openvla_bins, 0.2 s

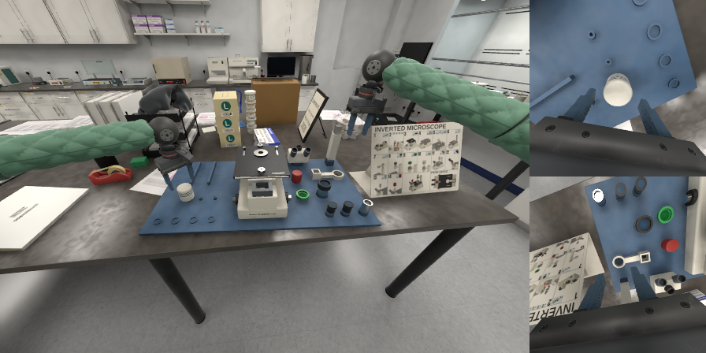R 349 -170 665, 0 81 59, -100 3 -4, 46. L -325 20 692, 0 80 60, -67 45 -60, 76. Base. Head -1 36. Camera 1423, 0 -80 -60

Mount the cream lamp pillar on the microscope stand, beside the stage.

127 105 164 128 128 128 107 128 128 128 128 128 128 176 128 128 128 128 128
